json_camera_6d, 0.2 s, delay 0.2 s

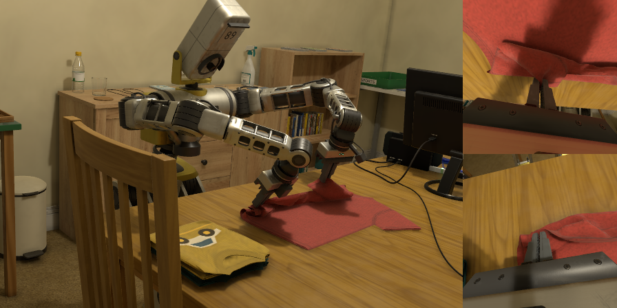R 75 132 1540, -48 65 60, 70 -13 70, 3. L 287 73 1709, -24 81 53, -87 5 -48, 5. Base. Camera 1302, 8 -96 -25
{"right": {"position": [0.075, 0.132, 1.540], "rotation": [-0.528, -0.753, 0.393, 0.703, -0.128, 0.700], "gripper": 0.003}, "left": {"position": [0.287, 0.073, 1.709], "rotation": [0.421, 0.579, -0.698, -0.874, 0.054, -0.483], "gripper": 0.005}, "base": [0.000, 0.000, 0.000]}

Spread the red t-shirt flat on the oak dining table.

{"right": {"position": [0.070, 0.132, 1.545], "rotation": [-0.507, -0.776, 0.375, 0.704, -0.122, 0.699], "gripper": 0.001}, "left": {"position": [0.275, 0.071, 1.727], "rotation": [0.477, 0.571, -0.668, -0.840, 0.072, -0.538], "gripper": 0.007}, "base": [0.000, 0.000, 0.000]}
